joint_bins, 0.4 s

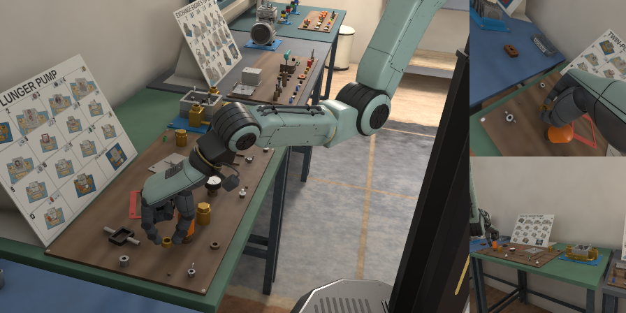R joints -36 18 84 -20 -70 33, 605 327 855, 0 0 -100, 100 8 0, 6, tips 20 38 149, 21 73 150, 8 54 76, -13 52 68. Torso joints 710. Base. Camera 496 1088 1458, -2 -88 -48, -100 -1 6

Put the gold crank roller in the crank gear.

132 128 156 133 103 114 0 128 128 128 128 128 128 128 128 128 128 128 128 128 128 128 128
